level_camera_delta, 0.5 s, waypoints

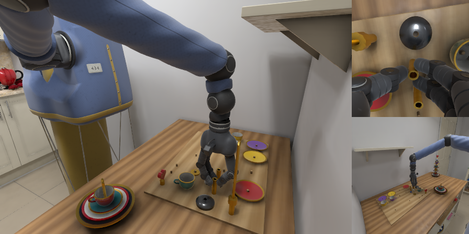R 125 405 511, 1 100 0, -79 1 61, 7, tips 0 -15 177, 15 14 178, -15 15 178. Base. Camera 475, 0 35 94, 100 1 0

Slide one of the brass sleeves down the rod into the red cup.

R500500500500500500494t500508497i500494497m500493498 B500500500
